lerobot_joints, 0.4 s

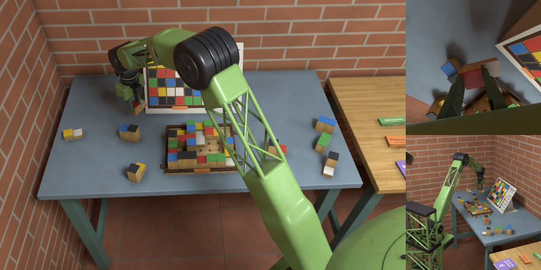R joints -4 39 84 0 56 -14, 942 65 119, 0 0 -100, 32 -95 0, 34. Torso joints 541. Base. Camera -2 470 1074, 52 -41 -75, -62 -79 1
{"j1.pos": -4.2, "j2.pos": 39.4, "j3.pos": 84.0, "j4.pos": -0.1, "j5.pos": 56.4, "j6.pos": -14.2, "grip.pos": 33, "t1.pos": 540.9, "forward.pos": 0.0, "left.pos": 0.0, "turn_left.pos": 0.0}

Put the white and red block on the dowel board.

{"j1.pos": 0.1, "j2.pos": 33.1, "j3.pos": 96.1, "j4.pos": -0.1, "j5.pos": 50.7, "j6.pos": 18.1, "grip.pos": 0, "t1.pos": 540.8, "forward.pos": -0.1, "left.pos": -0.2, "turn_left.pos": 0.0}
